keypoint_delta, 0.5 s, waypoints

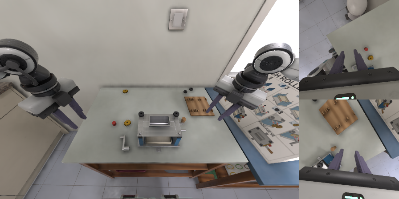R 292 365 265, -4 100 7, 71 8 -70, 43. L -288 350 218, 0 100 1, 31 -1 95, 36. Base. Head 0 46. Camera 526, 0 72 70, 100 0 0

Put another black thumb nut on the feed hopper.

R515543602521477561428499536 L500500500 B500500500 E499500
